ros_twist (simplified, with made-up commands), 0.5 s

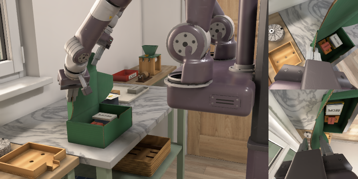R 543 -52 283, 30 43 -85, -94 -2 -34, 42. L 493 147 190, 46 -37 -80, -63 -78 0, 6. Base. Camera -186 1024 503, 43 -87 -26, -90 -44 -2

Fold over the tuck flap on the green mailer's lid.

right_twist: {linear: {x: -0.021, y: 0.163, z: 0.023}, angular: {x: 0.00, y: 0.06, z: 0.00}}
right_gripper: {position: 0.042}
left_twist: {linear: {x: 0.000, y: 0.001, z: 0.000}, angular: {x: 0.00, y: 0.00, z: 0.00}}
left_gripper: {position: 0.004}
cmd_vel: {linear: {x: 0.000, y: 0.000}, angular: {z: 0.000}}
